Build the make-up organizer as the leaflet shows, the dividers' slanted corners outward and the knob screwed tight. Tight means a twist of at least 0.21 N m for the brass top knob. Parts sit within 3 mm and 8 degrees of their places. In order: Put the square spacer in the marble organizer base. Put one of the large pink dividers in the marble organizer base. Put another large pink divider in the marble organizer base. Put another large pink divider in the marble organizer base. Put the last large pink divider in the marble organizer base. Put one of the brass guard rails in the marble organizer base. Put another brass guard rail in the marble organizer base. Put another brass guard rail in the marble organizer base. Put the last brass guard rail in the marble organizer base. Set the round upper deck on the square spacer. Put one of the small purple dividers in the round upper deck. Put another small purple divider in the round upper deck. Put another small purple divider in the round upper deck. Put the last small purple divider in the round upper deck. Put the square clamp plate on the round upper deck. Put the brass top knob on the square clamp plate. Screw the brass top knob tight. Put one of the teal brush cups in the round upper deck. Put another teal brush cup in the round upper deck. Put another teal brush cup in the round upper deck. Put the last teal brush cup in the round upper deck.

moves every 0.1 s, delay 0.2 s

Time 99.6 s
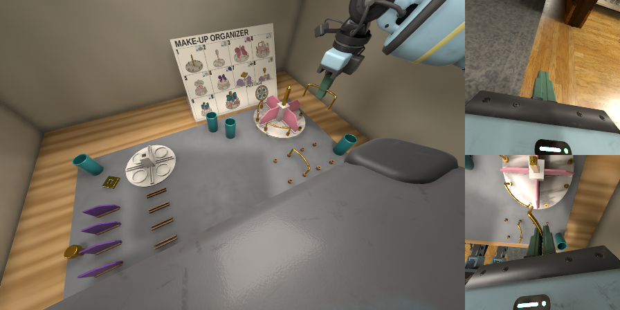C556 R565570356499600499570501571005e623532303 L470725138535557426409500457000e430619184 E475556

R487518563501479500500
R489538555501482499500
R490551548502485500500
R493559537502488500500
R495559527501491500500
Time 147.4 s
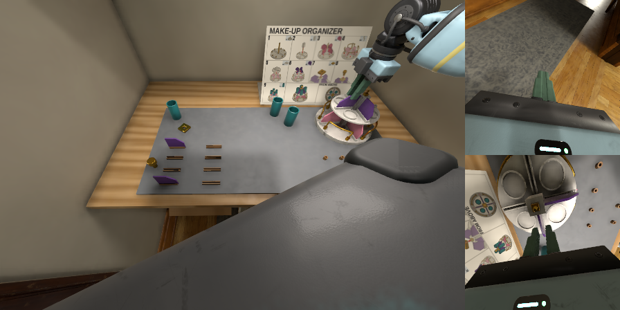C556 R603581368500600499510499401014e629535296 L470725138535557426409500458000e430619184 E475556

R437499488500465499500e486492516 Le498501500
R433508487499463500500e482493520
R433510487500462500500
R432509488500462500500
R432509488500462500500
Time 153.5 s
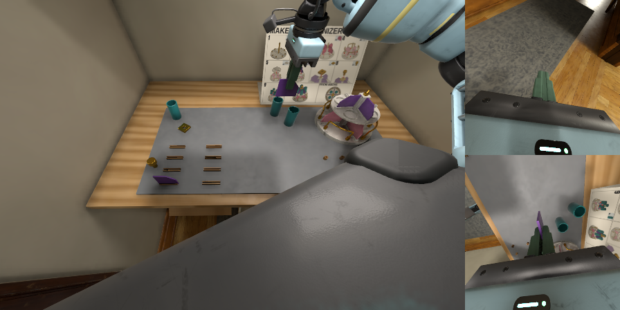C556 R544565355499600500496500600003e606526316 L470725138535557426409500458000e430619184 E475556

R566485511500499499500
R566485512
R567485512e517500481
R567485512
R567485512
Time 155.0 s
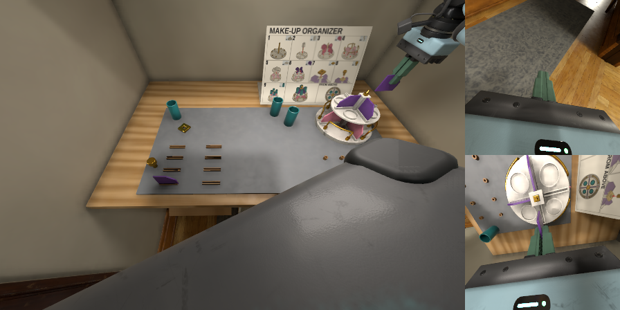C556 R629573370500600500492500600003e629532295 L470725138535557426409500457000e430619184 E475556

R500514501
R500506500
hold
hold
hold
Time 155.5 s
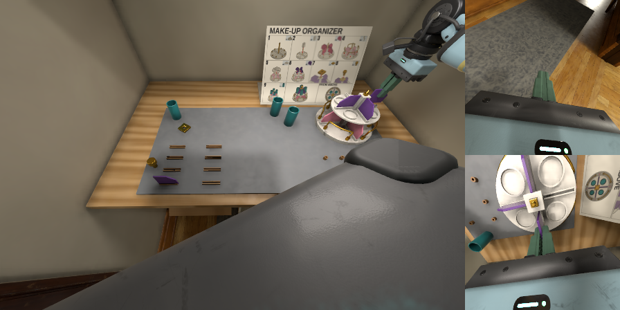C556 R629583370500600500492500600003e631535293 L470725138535557426409500458000e430619184 E475556

hold
R498501500
R497502500
R496503499
R496504499499501500500
R496504499
R497504500
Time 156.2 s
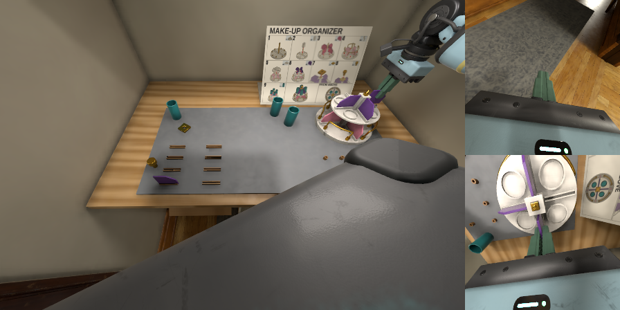C556 R628584370500600500492500600003e631535293 L470725138535557426409500457000e430619184 E475556

R499505500
R500505500
R500505500
R500505500
R500504500500500499500
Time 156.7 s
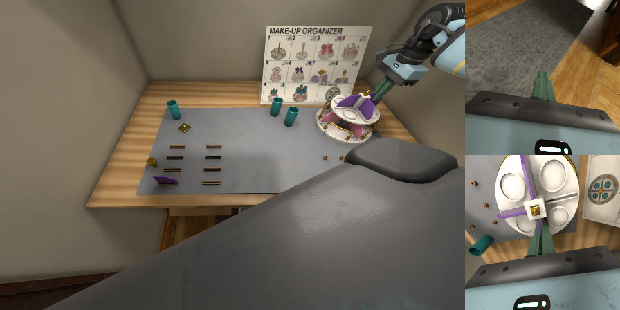C556 R627587370500600499493501600003e631535293 L470725138535557426409500457000e430619184 E475556

hold
R500501500
hold
hold
R500500500500500500511
hold
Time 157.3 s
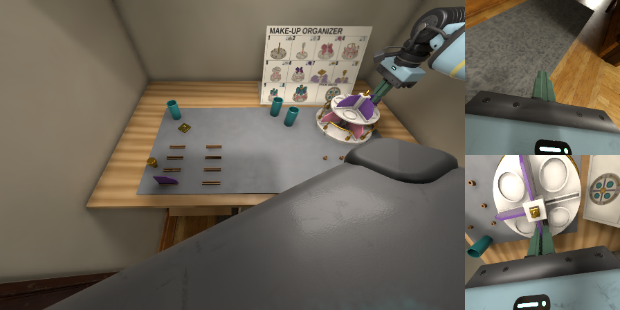C556 R627588370500600499493501600003e631536293 L470725138535557426409500457000e430619184 E475556

hold
hold
R500496500
R500484500
R498469500500499500500
R490456496500495500500
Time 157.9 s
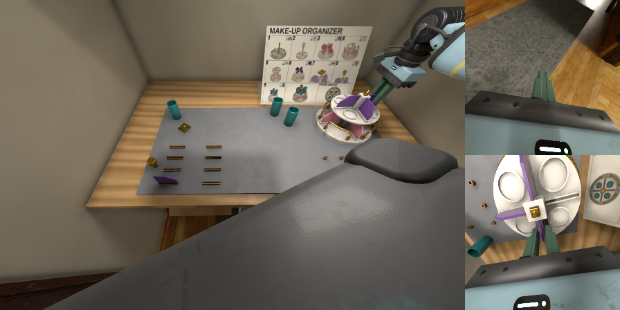C556 R627587370500600499493501600014e631536293 L470725138535557426409500457000e430619184 E475556

R479453490500489500514
R462470482500480500500
R447491476500473500500
R441505473499469500500
R439509472499468500500
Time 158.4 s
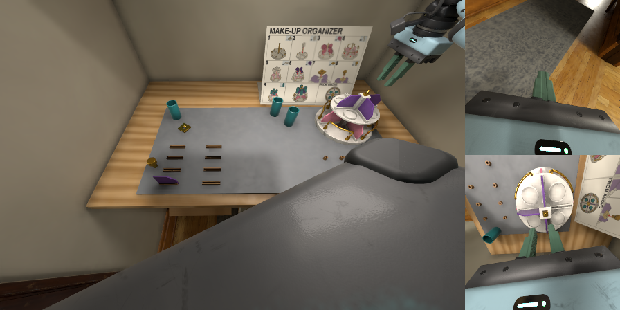C556 R618568366500600500476500597028e631533292 L470725138535557426409500458000e430619184 E475556

R439510472499469500500
R439510473500469500500
R439511473500468501500e493494510 Le499500500
R439511472499468501500e489490515
R438510472499468501500
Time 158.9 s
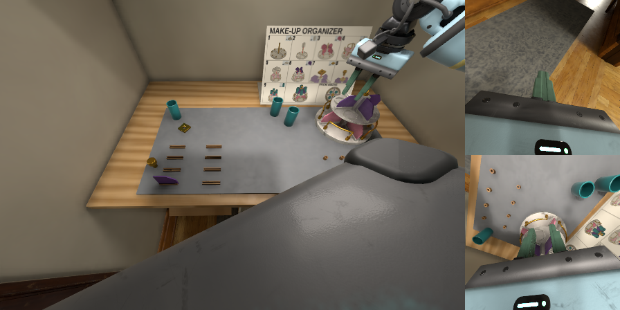C556 R586572351502600501427501569028e631534292 L470725138535557426409500458000e430619184 E475556

R439512472499469500500
R439511472499469500500
R439511472499469501500e469485529
R439511472499468501500e463484531
R439510473499468501500e457486532
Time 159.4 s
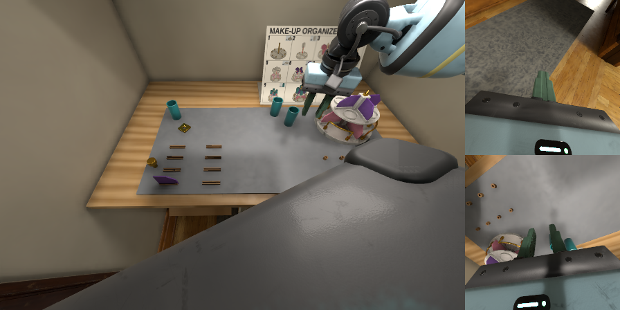C556 R553577336501600501401501517028e622529303 L470725138535557426409500457000e430619184 E475556

R439510473499469501500e451487531
R439511472500469501500
R440511472500469500500
R440510472499469500500
R439510473499469501500e433497517
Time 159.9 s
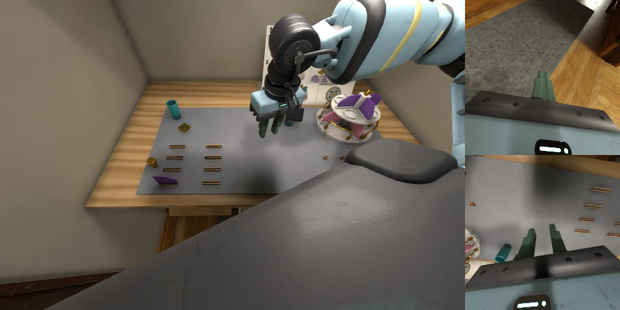C556 R521582322501600501409501459028e598521319 L470724138535557426410500457000e429619184 E475556

R440510473500469501500e433498511
R440510473500469501500e433503506
R439510472499469501500e432507501
R441510473500470500500e435507495
R445509475500471500500e439508490
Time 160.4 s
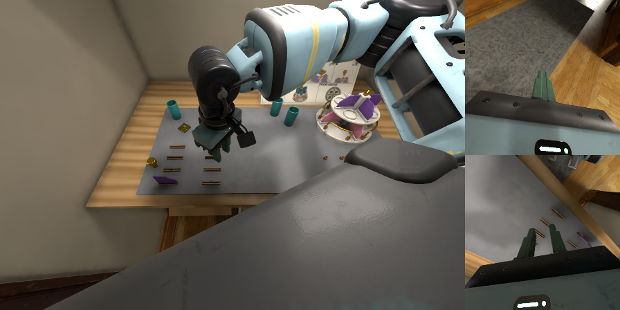C556 R488587307501600500447501415028e561520328 L470724138535557426410500457000e429619184 E475556

R453507479500476501500e452508489
R463506484500481501500e463506489
R472505488500485501500
R480504491500489501500
R490502496
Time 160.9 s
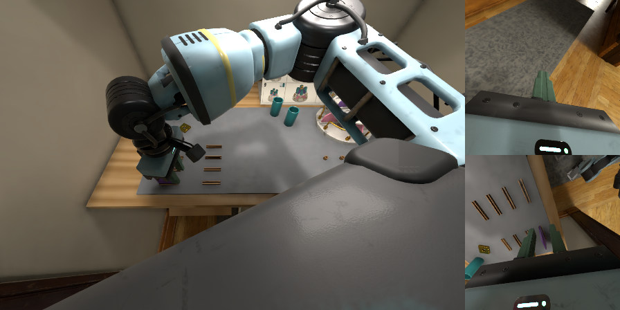C556 R461592294501600500492500400028e532524323 L470725138535557426410500457000e430619184 E475556

R497501499500499500500
R500500500500500500500
hold
B501501500
B510505499
B522510497
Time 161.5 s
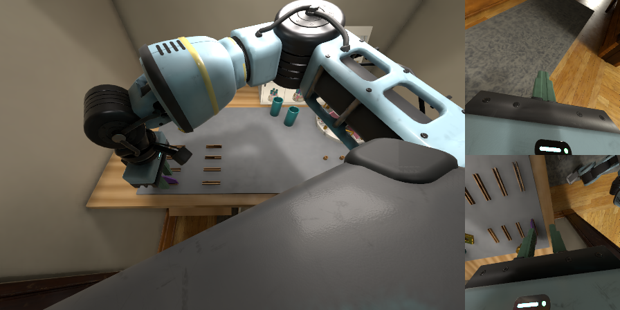C556 R456593292500600500502500400028e527526321 L470724138535557426409500458000e430619184 E475556

B530514496
B527513497
B515508498
hold
hold
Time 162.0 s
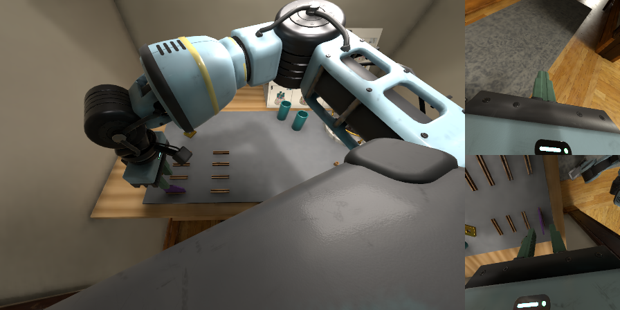C556 R456593292500600500502500400028e528525320 L471724137535557426409500458000e430619183 E475556

R501499499
hold
hold
hold
hold
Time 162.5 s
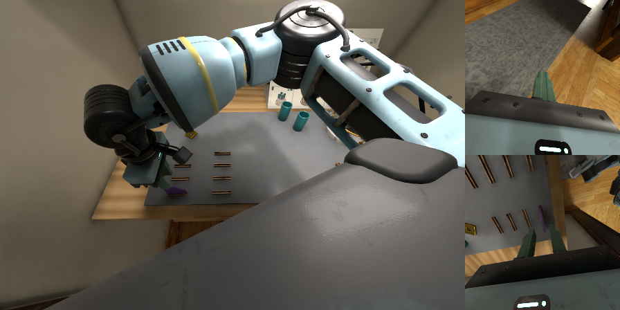C556 R456593292500600500502500400028e527526321 L470724138535557426409500457000e430619184 E475556

hold
R500513501
R500525501
R500524500
R499514500
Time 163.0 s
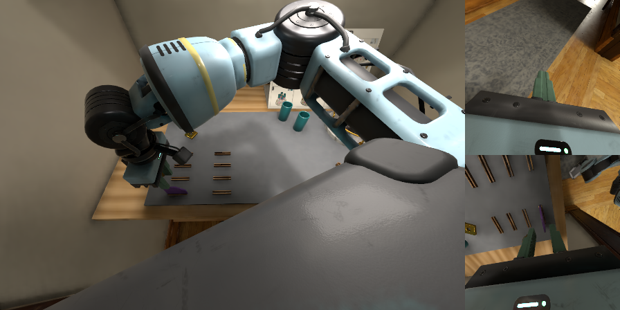C556 R456595292500600500502500400028e527527321 L470725138535557426409500458000e430619184 E475556

R500506501
hold
hold
hold
hold
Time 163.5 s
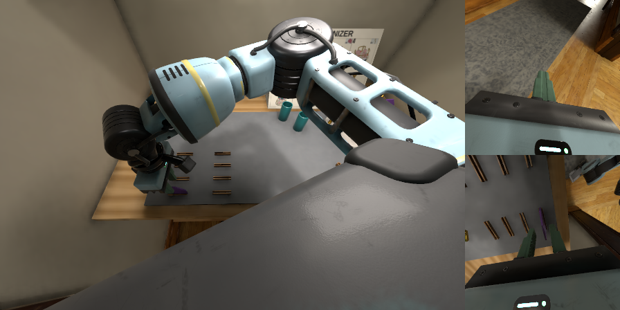C556 R456602292500600500502500400028e526531321 L470724138535557426409500457000e429619184 E475556

R500510500
R499520500
R499522499
R500517500
R500510500
hold
